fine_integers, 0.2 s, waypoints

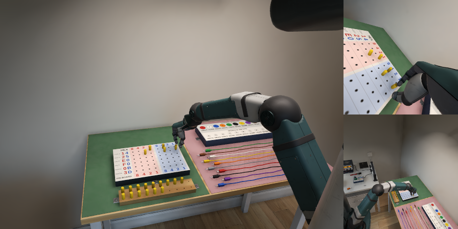R 644 328 78, 0 0 -100, 88 47 0, 9, tips 15 30 124, 16 63 125, 7 44 66. Camera -274 411 692, 89 -5 -45, -4 -100 3
64368,32819,7814,16139,26930,14,888,1452,2960,12410,1557,6320,12520,691,4376,6600

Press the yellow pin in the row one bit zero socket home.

64229,32694,6700,16041,26968,-16,961,1470,3020,12406,1540,6352,12518,588,4420,6924
